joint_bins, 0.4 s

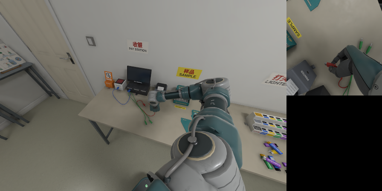R joints 49 78 -82 100 50 -63 -105, 431 -502 910, 57 -61 -55, -53 24 -81, 0, tips 18 36 124, 17 55 126, 6 45 63, -10 42 56, -22 42 51. Torso joints 824. Base. Head -42 45. Camera 112 -61 1548, 52 -48 -71, -68 -74 0

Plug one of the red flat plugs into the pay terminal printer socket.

123 97 120 100 45 178 174 1 129 132 126 129 124 126 128 128 128 128 128 128 128 128 128 128 128 128 128 128 128
